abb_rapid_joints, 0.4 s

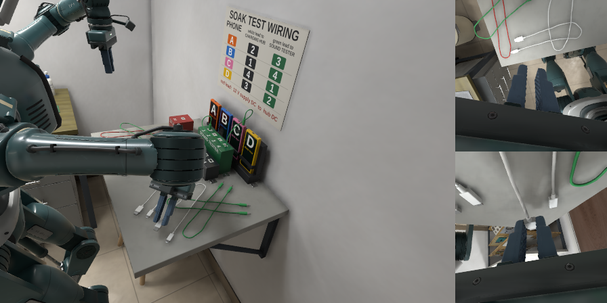R joints 96 30 -123 98 -72 95 -157, 348 -223 44, -48 -40 -78, 64 -77 0, 15. L joints 112 62 -76 124 -64 107 -138, 328 233 312, 7 -3 -100, -43 -90 0, 13. Torso joints 413. Base. Camera 192 -689 606, 49 68 -55, 85 -51 14
T_ROB_R: MoveAbsJ [96.1,29.8,-123.0,98.4,-72.3,95.3,-157.2], vmax, fine, tool0;
T_ROB_R: g_MoveTo 14.7;
T_ROB_L: MoveAbsJ [112.4,61.9,-76.0,124.4,-63.9,107.4,-137.5], vmax, fine, tool0;
T_ROB_L: g_MoveTo 13.0;
Set_torso [413.2];
Set_base [0.0,0.0,0.0];

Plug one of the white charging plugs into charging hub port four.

T_ROB_R: MoveAbsJ [103.3,34.4,-116.6,99.9,-71.2,85.3,-147.5], vmax, fine, tool0;
T_ROB_R: g_MoveTo 0.1;
T_ROB_L: MoveAbsJ [113.7,62.0,-77.2,124.2,-63.5,107.1,-137.8], vmax, fine, tool0;
Set_torso [411.3];
Set_base [-0.1,-0.1,0.0];
